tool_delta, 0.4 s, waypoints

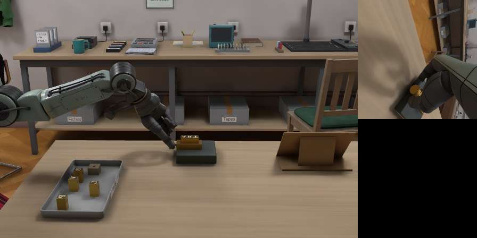R -30 506 1204, 61 75 -25, 2 30 95, 20, tips 19 30 149, 20 83 150, 8 53 88, -13 49 79. Base. Camera 550, 0 33 94, 100 1 0

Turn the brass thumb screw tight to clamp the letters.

R500503500528500478499t500500500i500500500m500500501r500499501 B500500500
